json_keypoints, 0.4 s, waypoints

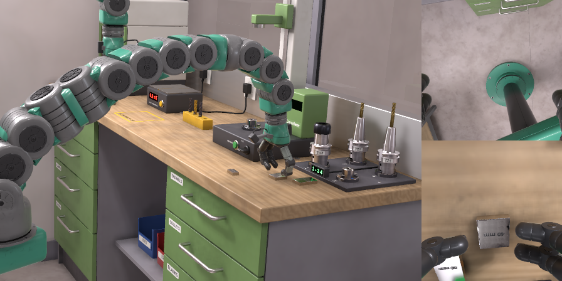R 788 -457 919, 16 -1 -99, 35 94 4, 44, tips 0 -31 130, 12 30 131, -12 29 130. L 530 -54 1114, 0 0 -100, -52 -85 0, 126, tips 0 75 145, 12 -74 147, -12 -74 147. Camera -766 -1522 1460, 74 63 -24, 66 -75 5
{"right": {"points": [768.0, -455.2, 1037.5, 776.7, -486.8, 917.7, 798.7, -427.1, 920.5], "thumb": [0.0, -31.2, 129.5], "index": [11.5, 29.9, 130.5], "middle": [-11.5, 29.2, 130.4]}, "left": {"points": [530.5, -54.1, 1234.3, 492.4, -116.5, 1114.4, 568.5, 8.2, 1114.3], "thumb": [0.0, 75.2, 145.4], "index": [11.5, -74.1, 146.5], "middle": [-11.5, -74.1, 146.5]}}

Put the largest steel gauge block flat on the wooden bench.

{"right": {"points": [782.4, -513.2, 1049.8, 791.2, -543.5, 929.5, 813.4, -482.4, 933.4], "thumb": [0.0, -32.4, 129.6], "index": [11.5, 30.9, 130.6], "middle": [-11.5, 30.3, 130.5]}, "left": {"points": [530.5, -54.4, 1234.3, 492.3, -116.7, 1114.3, 568.5, 8.0, 1114.3]}}
